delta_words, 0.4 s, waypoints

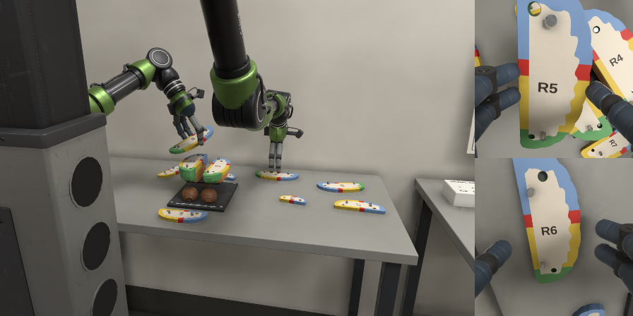R 135 402 1130, 0 100 -1, -21 -1 -98, 71, tips 0 -45 145, 12 43 147, -12 43 147. L -134 277 1022, 22 94 27, 64 7 -76, 55, tips 0 36 145, 12 -36 146, -12 -36 147. Base. Camera 452, 0 32 95, 100 0 0

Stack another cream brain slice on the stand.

R right 0 open 1t500501501i500500500m500500500 L right 75 down 29 near 36 tipnear 18 ccw 36 tipleft 7 close 15t500487498i500512498m500512498 B500500500
